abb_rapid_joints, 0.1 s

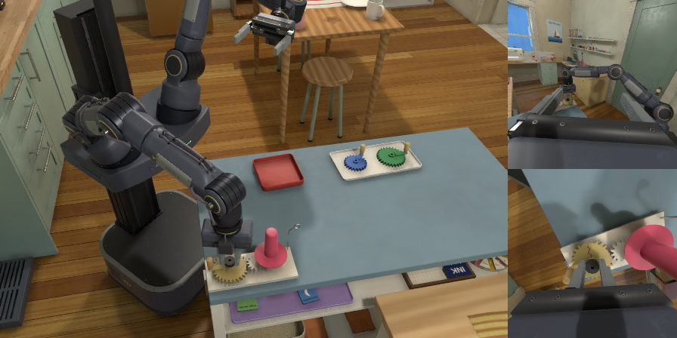R joints 0 58 -7 41 -15 80 55, 649 -279 916, 0 0 -100, 84 55 0, 25. L joints 5 7 -6 97 67 86 76, 425 122 1240, 15 -99 -7, -99 -15 3, 110. Torso joints 473. Base. Camera 1086 -740 1786, -46 58 -68, 79 61 -1
T_ROB_R: MoveAbsJ [0.4,58.1,-6.8,41.1,-14.8,80.1,55.2], vmax, fine, tool0;
T_ROB_R: g_MoveTo 24.6;
T_ROB_L: MoveAbsJ [4.7,6.7,-6.3,96.6,67.4,86.2,76.3], vmax, fine, tool0;
T_ROB_L: g_MoveTo 110.0;
Set_torso [472.7];
Set_base [0.0,0.0,0.0];

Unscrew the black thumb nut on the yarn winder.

T_ROB_R: MoveAbsJ [1.7,57.9,-2.7,41.3,-18.6,80.0,29.2], vmax, fine, tool0;
T_ROB_R: g_MoveTo 0.1;
T_ROB_L: MoveAbsJ [4.7,6.8,-6.3,96.5,67.4,86.2,76.3], vmax, fine, tool0;
